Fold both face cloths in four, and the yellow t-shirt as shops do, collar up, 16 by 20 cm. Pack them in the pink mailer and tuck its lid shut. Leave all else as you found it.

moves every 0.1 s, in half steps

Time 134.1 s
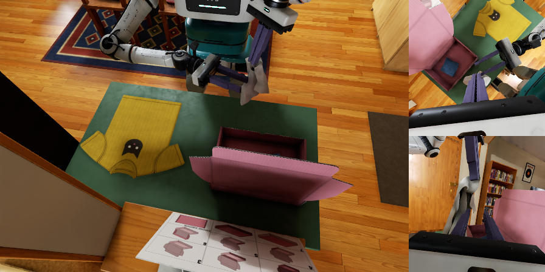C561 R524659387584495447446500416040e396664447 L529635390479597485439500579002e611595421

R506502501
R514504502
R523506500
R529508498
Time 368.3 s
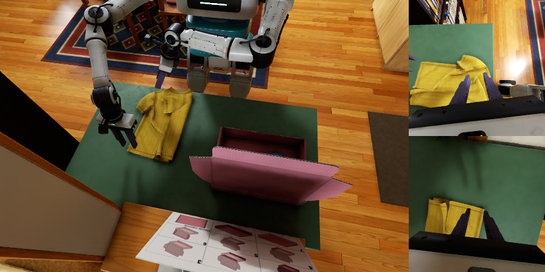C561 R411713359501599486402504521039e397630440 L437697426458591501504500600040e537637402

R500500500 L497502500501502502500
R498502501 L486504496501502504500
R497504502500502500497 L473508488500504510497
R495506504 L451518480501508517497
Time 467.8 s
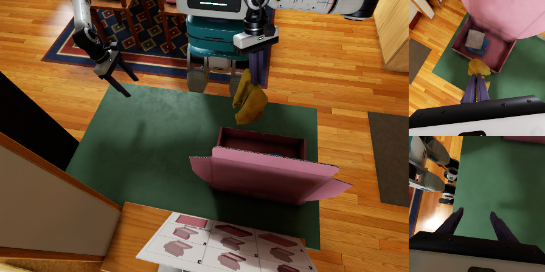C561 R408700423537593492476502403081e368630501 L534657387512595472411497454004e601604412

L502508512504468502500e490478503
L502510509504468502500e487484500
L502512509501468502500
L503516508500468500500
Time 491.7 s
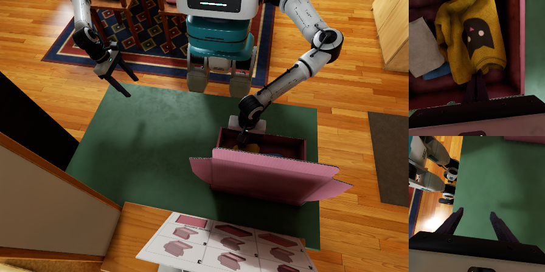C561 R408700423537593492476502403081e368630502 L527723361500600500402500521003e586633401

L506484498
L510480500
L513484500e510484503
L514490499
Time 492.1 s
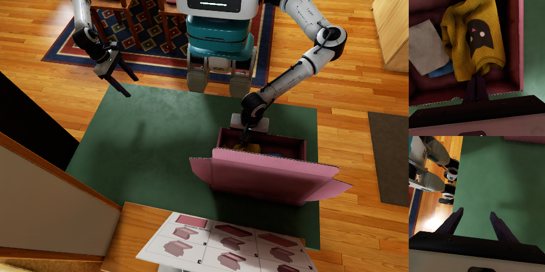C561 R408700423537593492476502403081e368630502 L529719361500600500402500521003e588630402

L519494495
L522496495
L522496495
L522496495
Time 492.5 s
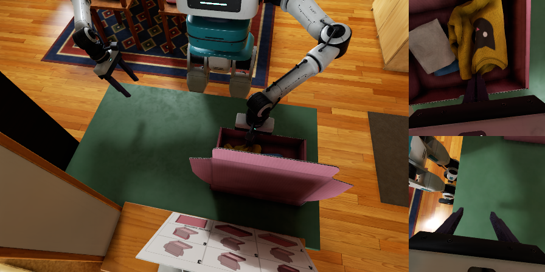C561 R408700423537593492476502403081e368630502 L534718360500600500402500521003e591629403

L518498496
L512500498
hold
hold
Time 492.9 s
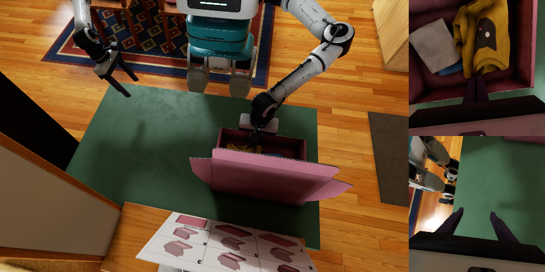C561 R408700423537593492476502403081e368630502 L536717359500600500402500521003e593629404

hold
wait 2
L502508499499500496500
L500516497497500492500
L500518497498500491500
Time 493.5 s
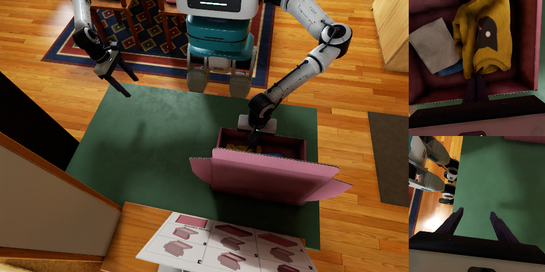C561 R408700423537593492476502403081e368630502 L536720359504600499402504521003e592630403

L500516497498500491500
L502512499
hold
hold
hold
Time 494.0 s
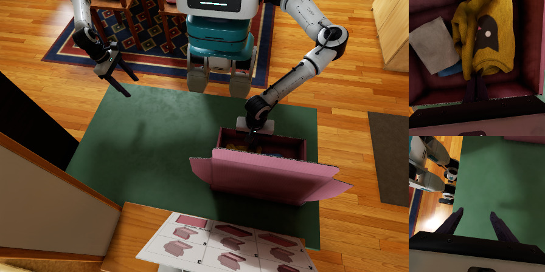C561 R408700423537593492476502403081e368630501 L537722359507600498402507521003e589631402

hold
L503498500500500500507
L506498498500500500516
L509500498
L510500497500500500526
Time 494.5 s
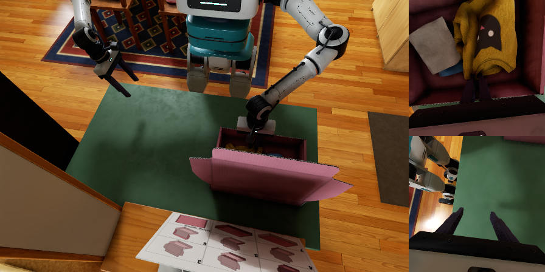C561 R408700423537593492476502403081e368630502 L538721359507600498402507521019e590631402

L512500498
L512500498500500500510
L513500497
L512498496500500500506
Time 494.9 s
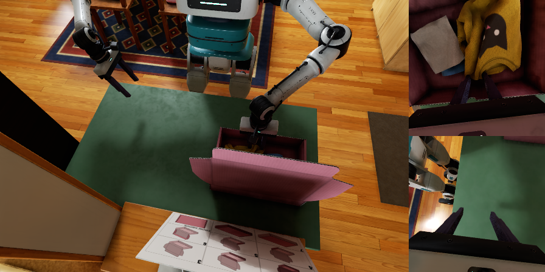C561 R408700423537593492476502403081e368630502 L540721358507600498402507521039e592631403

L509498498
L504494499
L502488499
L502482499
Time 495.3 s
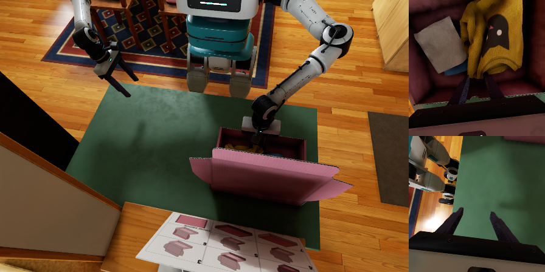C561 R408700423537593492476502403081e368630502 L541720358507600498402507521045e593630404

L501486502
hold
L500500500
hold
L499496498500500500496
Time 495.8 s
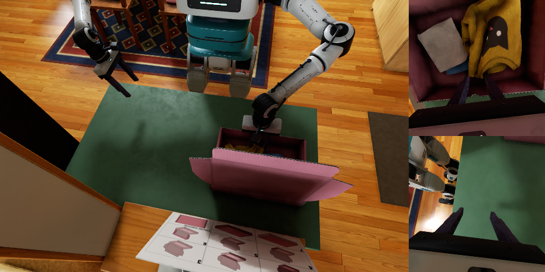C561 R408700423537593492476502403081e368630502 L542718358507600498402507521045e594629404

L498472497e497480500
L495448491500500500487
L489442486500500497500
L482450481499500493488
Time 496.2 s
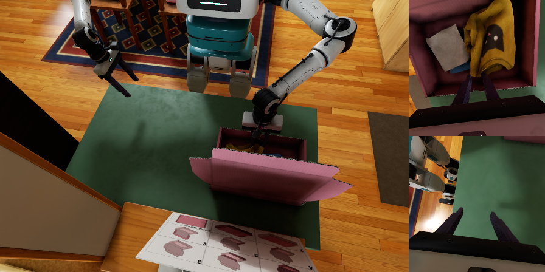C561 R408700423537593492476502403081e368630501 L540709356507600498402508521032e592625403

L472458471500500490500
L463464466498500491500
L474480477498500494500
L492494493
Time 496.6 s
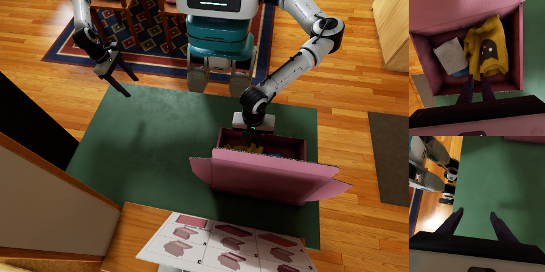C561 R408700423537593492476502403081e368630501 L534702350513599497403514521020e582622400

hold
hold
hold
L500500487497500502500
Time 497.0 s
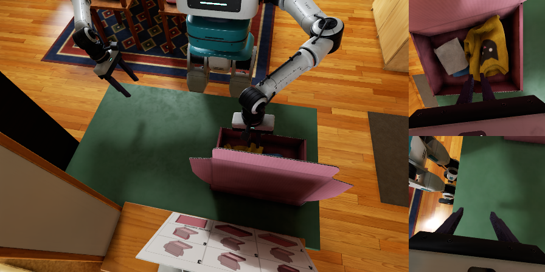C561 R408700423537593492476502403081e368630501 L534702350514599497403514521020e582622400

L502500473494502505500
L501500456489502509500
L501500443486500511503
L501500440484500512500e506504501
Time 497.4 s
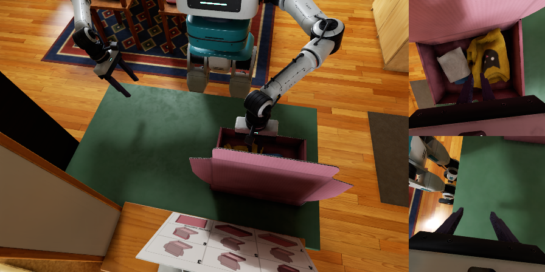C561 R408700423537593492476502403081e368630501 L534702341508599490403510521020e582624400

L501502440484502512500e507504502
L502506442484502512500e504510499
L501514446487502510500e500518500
L501520450489502509500e493516498
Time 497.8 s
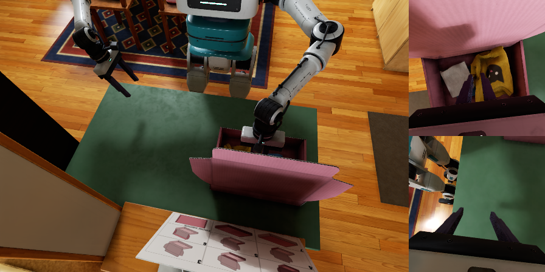C561 R408700423537593492476502403081e368629502 L535703329499598480402503521023e583626400

L500526459491500507500e493520498
L502522470494500505500
L501514482495500504500
L500506490
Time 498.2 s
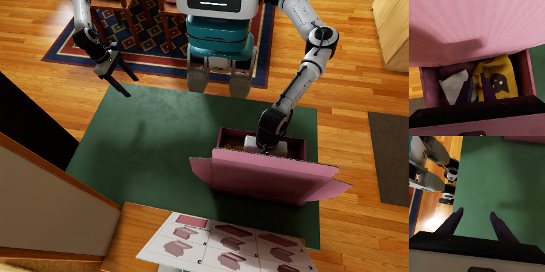C561 R408700423537593492476502403081e368630502 L535708322495597475402500521023e581629400

hold
hold
hold
L502508496501502502500
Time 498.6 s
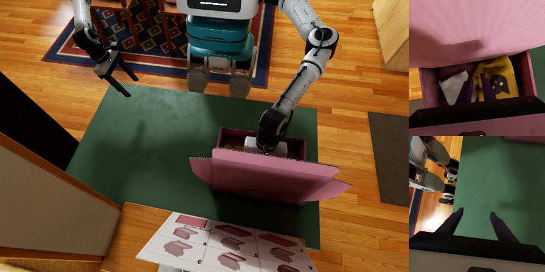C561 R408700423537593492476502403081e368630502 L535708321494597475402500521023e581630400

L504518489501502504505
L508532484502502509500
L506542482503502510500
L503548485
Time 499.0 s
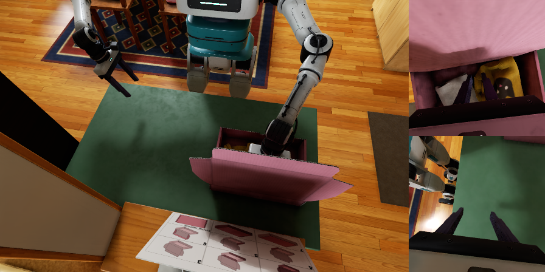C561 R408700423537593492476502403081e368630502 L537716318488597477403494523028e579635399

L500544490
L498532497
L502522499
hold
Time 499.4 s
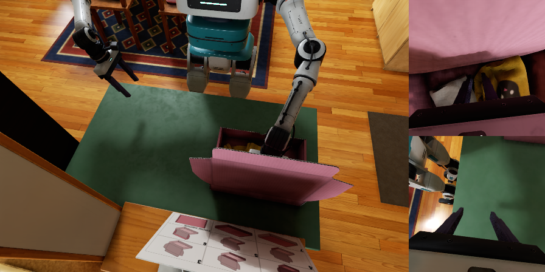C561 R408700423537593492476502403081e368630502 L537722317488597477403494523028e575640399

hold
L500500500
hold
L500502500498500501490
hold
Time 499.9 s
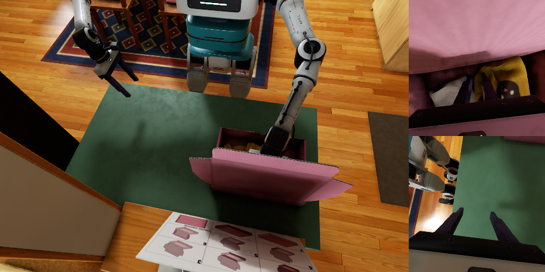C561 R408700423537593492476502403081e368630502 L536722317488596476403493523028e576640399

hold
L500500500
hold
hold
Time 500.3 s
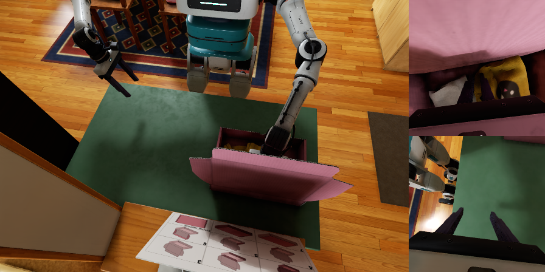C561 R408700423537593492476502403081e368630502 L536722317488596476403493523018e576640399

L500500500502500499491
hold
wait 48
L500500500500500500495
hold
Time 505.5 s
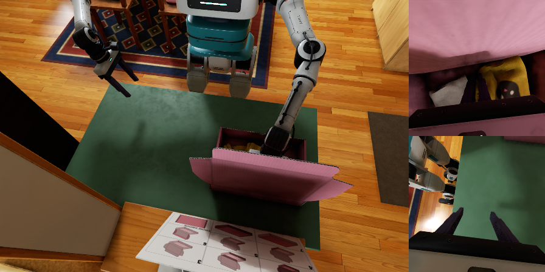C561 R408700423537593492476502403081e368630502 L536722317488596477403494523008e575640399

hold
hold
hold
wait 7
L500496497499500498500
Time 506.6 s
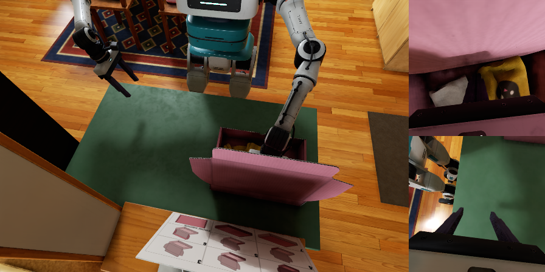C561 R408700423537593492476502403081e368630502 L536722317488596476403494523002e575640399

L501492494495500497500
L500488487491498492500
L501488482491496489500
L497494480491496489500
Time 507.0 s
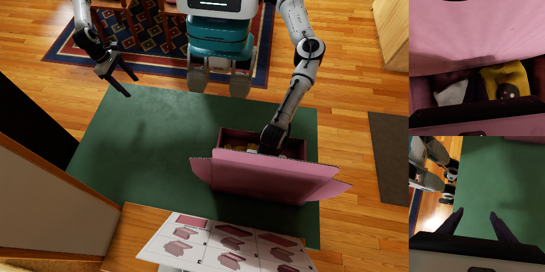C561 R408700423537593492476502403081e368630502 L536720314494596471402501521002e574638399

L499500480491496489490
L500500484492498493500
L498500488495498497500
hold
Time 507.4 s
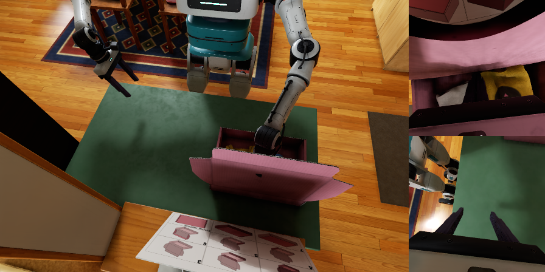C561 R408700423537593492476502403081e368630501 L536720311499594467402506519002e571638398

hold
L502500499
hold
hold
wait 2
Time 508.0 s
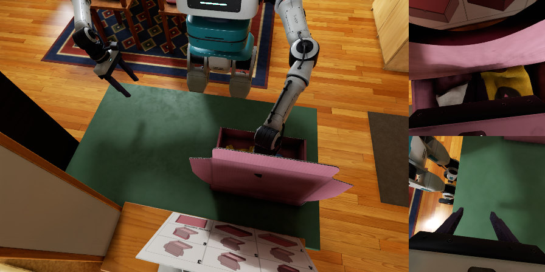C561 R408700423537593492476502403081e368630502 L536720311499594467402506519002e570639398

L503504500500500500510
L504506499500500500514
L507506499
L507502499499500498506
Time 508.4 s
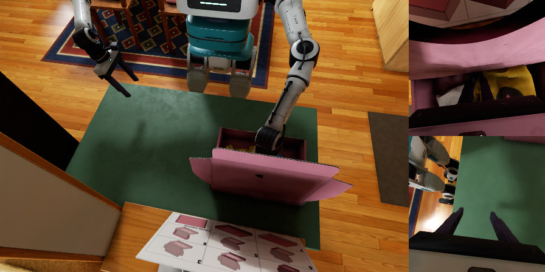C561 R408700423537593492476502403081e368630502 L537721311499594466402506519018e571639399

L506500498
L503498498
hold
hold
L501486504500502503500e513484497
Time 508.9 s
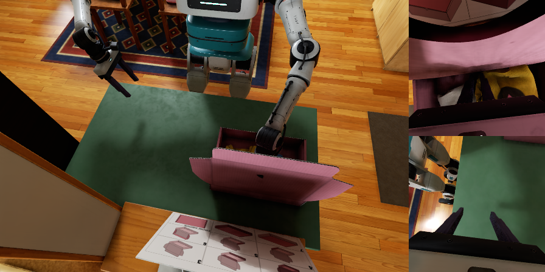C561 R408700423537593492476502403081e368630502 L538721311500594466402507519018e571639399

L502474509499502506500
L502462512499502511500
L495458517498504514494
L472460520496504514500
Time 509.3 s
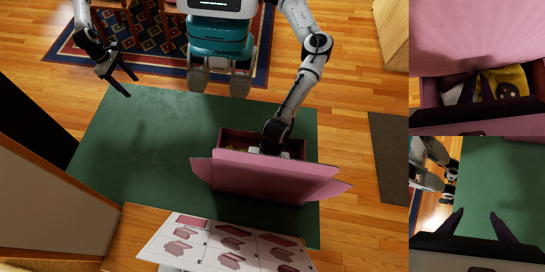C561 R408700423537593492476502403081e368630501 L538714313493593465402500521018e581634400

L447470519496504514491
L434488517496504511500
L432504511497504510500e482500496
L441522506498504507500
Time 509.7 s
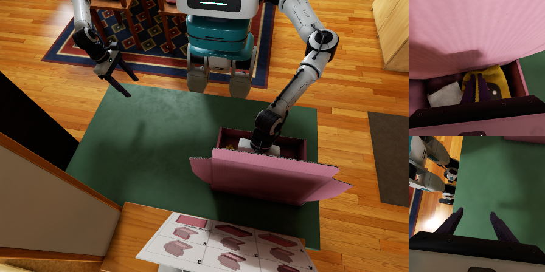C561 R408700423537593492476502403081e368630501 L525710317484591462403493524008e581632400

L458534502497502505500
L477544500
L493546498
L497536500501502502503
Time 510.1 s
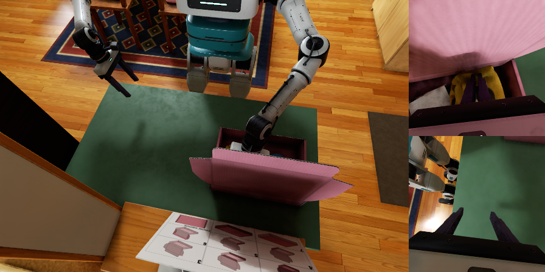C561 R408700423537593492476502403081e368630501 L519719317481590461404491525008e577637399

L500526500500500500497
L500514500500500500500
hold
hold
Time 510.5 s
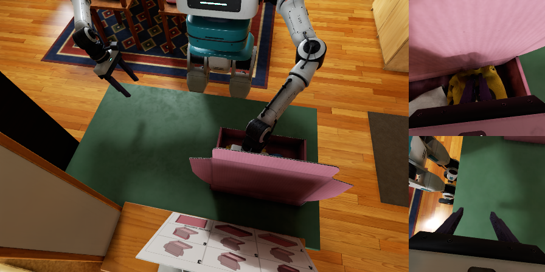C561 R408700423537593492476502403081e368630501 L519722317481590462404490526008e576640399

hold
L500502500500500500506
hold
hold
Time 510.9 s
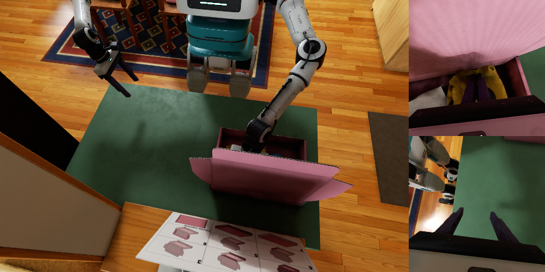C561 R408700423537593492476502403081e368630502 L519722317481590462404490526007e576640399

hold
L500502500500500500497
L500504500
hold
L500504500
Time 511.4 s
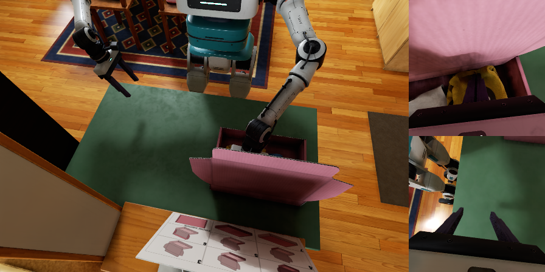C561 R408700423537593492476502403081e368630502 L519723317480590462404490526002e576640399

L500504500500500500505
hold
hold
hold
L500504500
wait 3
L500504500502500499509
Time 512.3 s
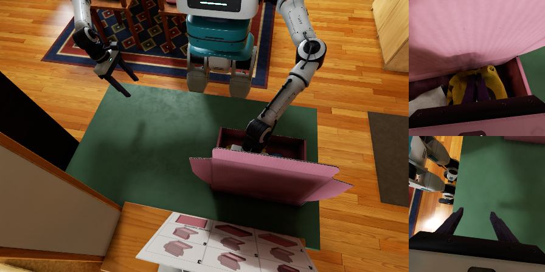C561 R408700423537593492476502403081e368630501 L519723317480590461404490526005e576640399

hold
L500506500
hold
hold
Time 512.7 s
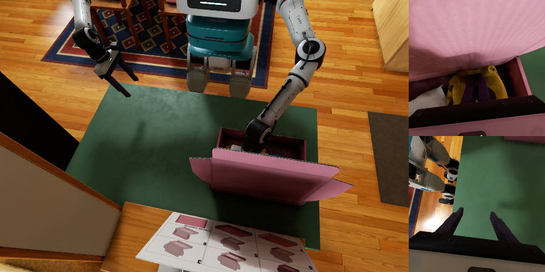C561 R408700423537593492476502403081e368630501 L519723317481590462404490526013e576640399

hold
L497506502500500500509
L494506502
L490506503500500500508
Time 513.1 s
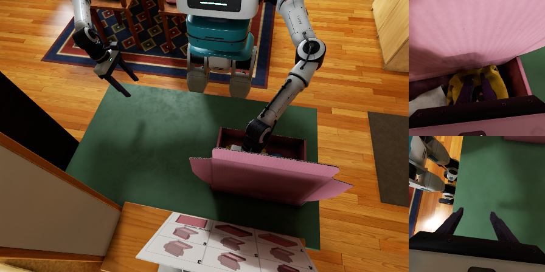C561 R408700423537593492476502403081e368630501 L519723317481590461404490525022e576640399

L488504504
L488506504500500500509
L488506504
L491506505502500499508
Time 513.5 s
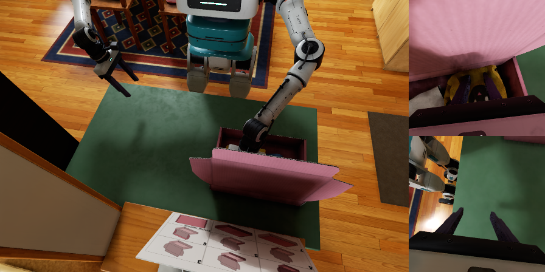C561 R408700423537593492476502403081e368630501 L516723317481590461404491525038e575640399

L490506503
L491508502500500500509
L488506504
L491508505501500502508
